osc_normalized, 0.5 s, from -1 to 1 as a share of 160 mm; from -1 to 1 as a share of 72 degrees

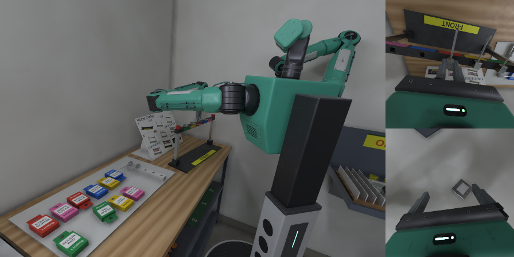R 362 -285 551, 25 -78 -58, 25 63 -74, 110. L 559 228 288, 0 0 -100, -66 75 0, 17. Base. Camera -608 605 608, 91 -27 -31, -25 -96 9

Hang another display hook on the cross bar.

[0.000, 0.000, 0.000, 0.000, 0.000, 0.000, -1.00, -0.002, -0.004, -0.081, 0.000, 0.000, 0.000, 1.00, 0.000, 0.000, 0.000]
